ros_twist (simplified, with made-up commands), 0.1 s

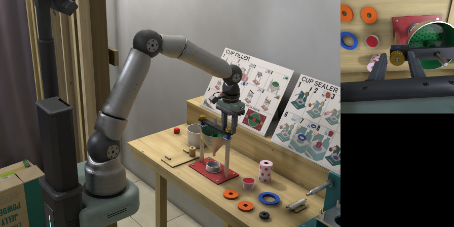R 545 -88 229, 0 0 -100, -5 100 0, 39. Camera -679 -1346 1075, 55 73 -41, 80 -60 0

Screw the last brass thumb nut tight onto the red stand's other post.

twist: {linear: {x: 0.000, y: 0.000, z: 0.000}, angular: {x: 0.00, y: 0.00, z: 1.88}}
gripper: {position: 0.039}
